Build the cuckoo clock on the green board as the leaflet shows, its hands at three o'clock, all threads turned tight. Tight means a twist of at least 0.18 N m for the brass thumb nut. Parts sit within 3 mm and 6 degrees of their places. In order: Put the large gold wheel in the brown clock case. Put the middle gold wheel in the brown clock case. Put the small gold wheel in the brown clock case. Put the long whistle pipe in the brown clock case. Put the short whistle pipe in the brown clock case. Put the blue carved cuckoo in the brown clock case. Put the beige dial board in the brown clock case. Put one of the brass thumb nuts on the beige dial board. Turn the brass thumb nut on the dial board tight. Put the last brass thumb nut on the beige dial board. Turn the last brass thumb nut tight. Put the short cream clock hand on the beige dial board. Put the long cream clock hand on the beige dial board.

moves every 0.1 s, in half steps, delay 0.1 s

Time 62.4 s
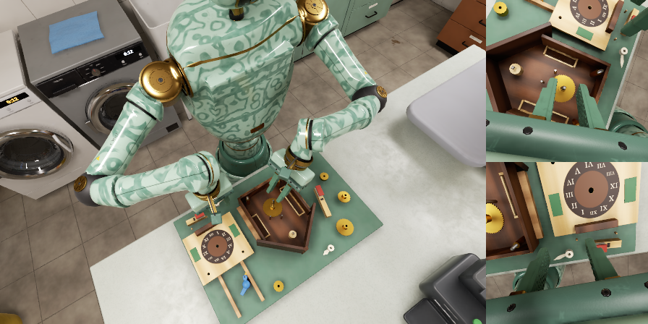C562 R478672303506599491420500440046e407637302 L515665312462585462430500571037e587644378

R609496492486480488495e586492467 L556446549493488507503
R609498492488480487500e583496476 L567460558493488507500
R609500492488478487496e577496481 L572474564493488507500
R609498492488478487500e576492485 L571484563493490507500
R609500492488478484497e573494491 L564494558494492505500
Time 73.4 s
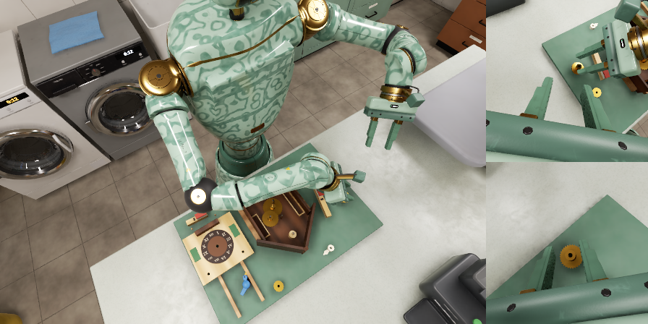C562 R571687319564577503504501400034e465651305 L586654340487577438402500519040e616642436

R499524501
R499520501
hold
R500502500
hold
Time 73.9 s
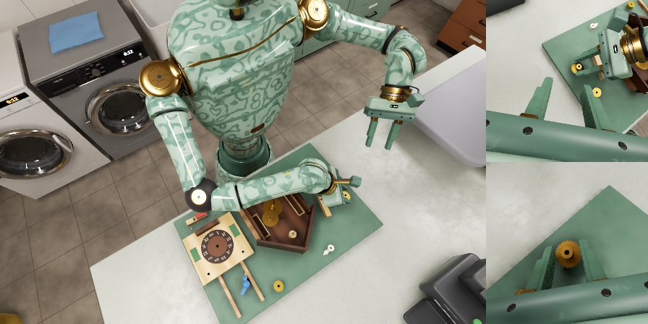C562 R571692319564577503504501400034e464653306 L586654340487577438402500519040e616642436

R499498501500500500466
R499498501
hold
R500500500
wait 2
R500484500
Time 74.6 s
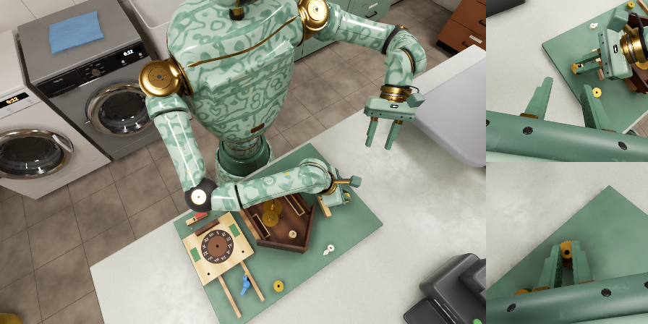C562 R571692319564577503504501400014e464653306 L586654340487577438402500519040e616642436

R497468500
R489446497 L499498501
R475434493
R454434485
R433444480
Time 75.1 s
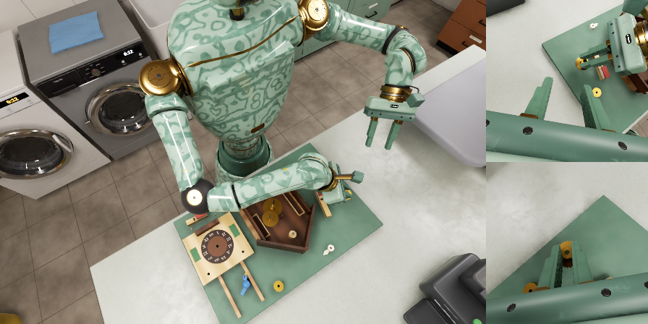C562 R567680318564577503504501400014e460646302 L586654340487577438402500519040e616642436

R415458472
R402468467
R394482467
R393492465
R394500467
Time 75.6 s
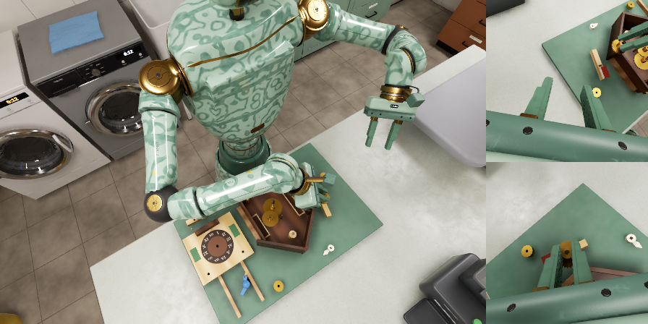C562 R543672310564577503504501400014e435642297 L585654340487577437402500519040e616642436

R397506467
R415518472
R436528480
R462534488
R480530493
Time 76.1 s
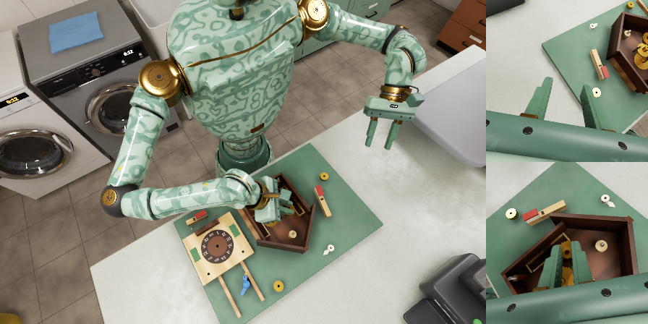C562 R521676303564577503504501400014e414641301 L585654340487577438402500519040e616642436

R492520497
hold
hold
hold
hold
R500504503
